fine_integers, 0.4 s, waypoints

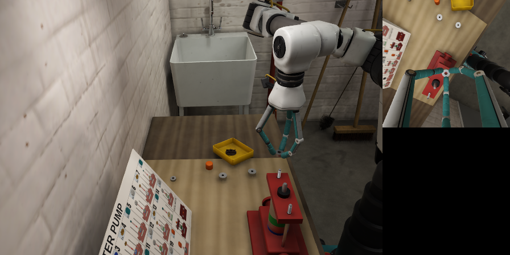R 384 81 273, 0 -1 -100, -100 -2 0, 17, tips 0 -15 199, 12 7 199, -13 7 199. Camera 560 731 788, 7 -83 -56, -100 -5 -5
38387,8123,27273,22377,-21976,46,1689,0,-1507,19889,1196,747,19864,-1342,745,19859

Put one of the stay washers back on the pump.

38285,10335,24473,22390,-22027,-43,248,0,-951,19736,534,320,19600,-649,317,19629
